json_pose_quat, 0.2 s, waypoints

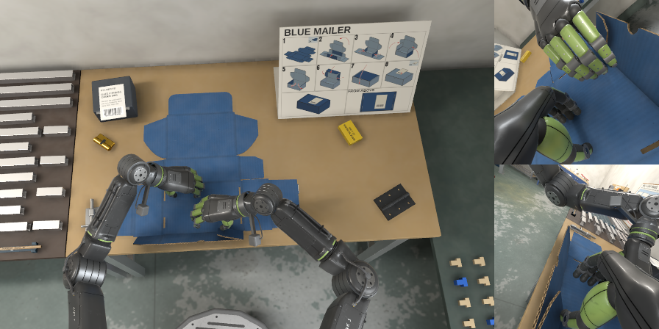R 449 41 48, -14 24 -96, 0 97 24, 55, tips 16 13 124, 21 82 125, 4 83 125, -12 83 122, -28 85 109. L 542 130 18, 2 0 -100, -13 99 0, 47, tips 15 -16 125, 21 -78 126, 4 -78 125, -12 -79 122, -27 -81 109. Base. Camera 176 -85 1290, 35 3 -94, 8 -100 0
{"right": {"position": [0.449, 0.041, 0.048], "rotation": [0.069, 0.006, -0.990, -0.123], "gripper": 0.055, "thumb": [0.016, 0.013, 0.124], "index": [0.021, 0.082, 0.125], "middle": [0.004, 0.083, 0.125], "ring": [-0.012, 0.083, 0.122], "little": [-0.028, 0.085, 0.109]}, "left": {"position": [0.542, 0.130, 0.018], "rotation": [0.008, -0.066, 0.998, 0.001], "gripper": 0.047, "thumb": [0.015, -0.016, 0.125], "index": [0.021, -0.078, 0.126], "middle": [0.004, -0.078, 0.125], "ring": [-0.012, -0.079, 0.122], "little": [-0.027, -0.081, 0.109]}, "base": [0.000, 0.000, 0.000]}

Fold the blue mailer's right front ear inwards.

{"right": {"position": [0.450, 0.041, 0.048], "rotation": [0.070, 0.006, -0.990, -0.123], "gripper": 0.056, "thumb": [0.016, 0.011, 0.124]}, "left": {"position": [0.541, 0.130, -0.002], "rotation": [0.004, -0.063, 0.998, -0.001], "thumb": [0.011, -0.019, 0.124], "index": [0.022, -0.084, 0.126], "ring": [-0.012, -0.080, 0.122]}}
